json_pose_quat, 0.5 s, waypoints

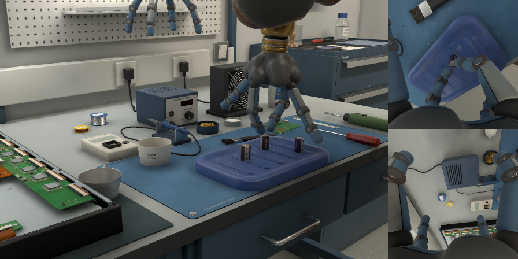R 746 -360 1090, 0 0 -100, 17 99 0, 195, tips 0 -110 179, 109 0 179, 0 109 179, -109 0 179. L 454 -23 880, 6 -6 -100, -71 -70 0, 12, tips 0 16 179, 144 0 160, 0 -16 179, -144 0 160. Camera 544 1024 1168, 8 -96 -27, -100 -8 -1
{"right": {"position": [0.746, -0.360, 1.090], "rotation": [0.002, -0.085, -0.996, 0.001], "gripper": 0.195, "thumb": [0.000, -0.110, 0.179], "index": [0.109, 0.000, 0.179], "middle": [0.000, 0.109, 0.179], "ring": [-0.109, 0.000, 0.179]}, "left": {"position": [0.454, -0.023, 0.880], "rotation": [0.015, 0.922, -0.385, 0.041], "gripper": 0.012, "thumb": [0.000, 0.016, 0.179], "index": [0.144, 0.000, 0.160], "middle": [0.000, -0.016, 0.179], "ring": [-0.144, 0.000, 0.160]}}

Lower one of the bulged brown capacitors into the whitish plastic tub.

{"left": {"position": [0.455, -0.023, 0.867], "thumb": [0.000, 0.016, 0.178], "index": [0.147, 0.000, 0.157], "ring": [-0.147, 0.000, 0.157]}}
